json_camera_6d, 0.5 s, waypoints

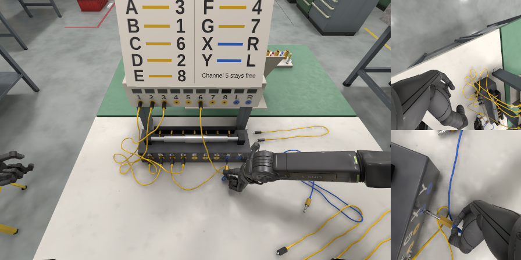R 107 168 675, -78 5 62, 48 69 54, 0, tips 14 31 90, 16 45 92, 6 38 53, -8 37 47, -18 35 42. L -441 83 487, 92 -18 35, 18 -59 -78, 23, tips 14 -15 91, 14 -64 92, 6 -37 62, -8 -34 55, -18 -33 50. Base. Head 0 53. Camera 677, 0 -61 -80
{"right": {"position": [0.107, 0.168, 0.675], "rotation": [0.397, -0.723, 0.566, 0.478, 0.689, 0.545], "gripper": 0.000, "thumb": [0.014, 0.031, 0.090], "index": [0.016, 0.045, 0.092], "middle": [0.006, 0.038, 0.053], "ring": [-0.008, 0.037, 0.047], "little": [-0.018, 0.035, 0.042]}, "left": {"position": [-0.441, 0.083, 0.487], "rotation": [-0.351, -0.783, 0.514, 0.177, -0.594, -0.785], "gripper": 0.023, "thumb": [0.014, -0.015, 0.091], "index": [0.014, -0.064, 0.092], "middle": [0.006, -0.037, 0.062], "ring": [-0.008, -0.034, 0.055], "little": [-0.018, -0.033, 0.050]}, "base": [0.000, 0.000, 0.000], "head": [-0.002, 0.919]}

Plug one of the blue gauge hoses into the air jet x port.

{"right": {"position": [0.109, 0.158, 0.683], "rotation": [0.396, -0.723, 0.566, 0.478, 0.689, 0.545], "gripper": 0.000, "thumb": [0.015, 0.037, 0.087], "index": [0.017, 0.038, 0.088], "middle": [0.006, 0.038, 0.053], "ring": [-0.009, 0.036, 0.047], "little": [-0.018, 0.034, 0.043]}, "left": {"position": [-0.441, 0.082, 0.487], "rotation": [-0.351, -0.783, 0.513, 0.178, -0.594, -0.784], "gripper": 0.024, "thumb": [0.013, -0.014, 0.091], "index": [0.014, -0.064, 0.091], "middle": [0.006, -0.037, 0.062], "ring": [-0.009, -0.034, 0.054], "little": [-0.018, -0.033, 0.050]}, "base": [0.000, 0.000, 0.000], "head": [-0.002, 0.918]}
